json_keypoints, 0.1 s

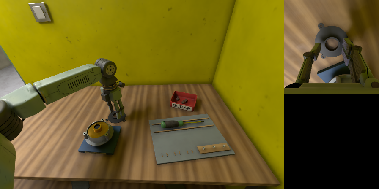R 793 161 37, 0 0 -100, -30 -95 0, 54. Base. Camera 359 -165 511, 75 30 -58, 33 -94 -6
{"arm": {"points": [792.7, 160.9, 156.6, 803.7, 196.2, 36.7, 781.4, 125.9, 36.6]}, "base": [0.0, 0.0, 0.000]}

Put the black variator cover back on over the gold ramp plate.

{"arm": {"points": [792.1, 160.7, 145.3, 803.0, 196.0, 25.3, 780.8, 125.7, 25.2]}, "base": [0.0, -0.1, 0.000]}
